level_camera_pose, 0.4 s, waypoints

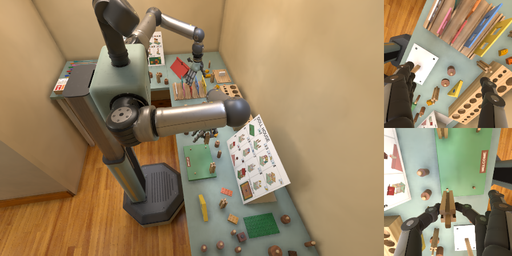R 111 884 654, -2 100 0, -99 -2 -17, 19, tips 0 -19 144, 23 84 143, 0 18 146, -23 84 143. L 51 803 1108, 0 100 0, 79 0 62, 126, tips 0 76 145, 23 -74 147, 0 -74 147, -23 -74 147. Base. Camera 1035, 2 78 63, 100 -2 0
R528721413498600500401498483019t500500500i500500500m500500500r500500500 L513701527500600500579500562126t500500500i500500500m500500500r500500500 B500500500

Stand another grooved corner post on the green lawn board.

R528728414499600502401500484004t500511496i500496501m500482493r500496501 L513701527501600500579500562126
